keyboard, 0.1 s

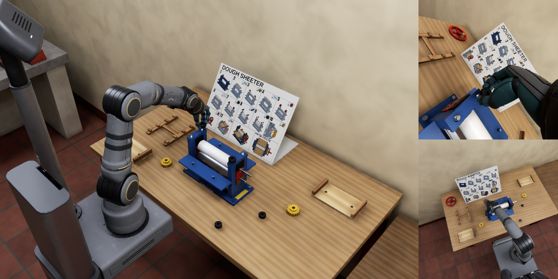R -61 1000 1311, 0 100 0, 50 0 87, 19, tips 13 23 104, 17 53 105, 4 56 105. Base. Camera 2015, -2 64 77, 100 3 0

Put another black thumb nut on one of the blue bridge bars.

> a1 f1 x15
